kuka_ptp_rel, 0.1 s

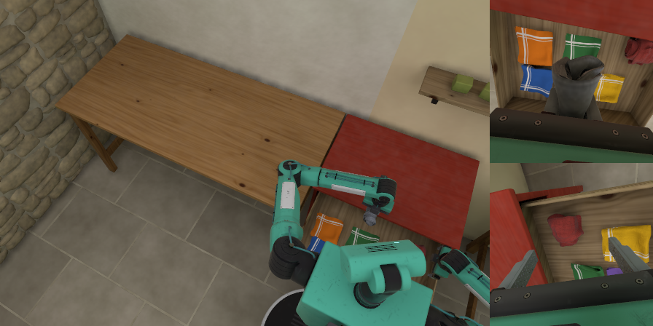R joints 42 66 -66 133 47 -80 155, 444 -286 871, 30 0 -95, -95 -1 -30, 108. L joints 70 23 -78 108 74 -99 82, 500 26 951, 0 0 -100, -1 -100 0, 24. Torso joints 667. Base. Camera -273 174 2385, 45 27 -85, 47 -88 -4

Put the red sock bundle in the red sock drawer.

R: PTP_REL {A1 0.48, A2 1.45, A3 0.71, A4 0.84, A5 2.21, A6 -0.39, A7 -0.63}
L: GRIP(21.6)
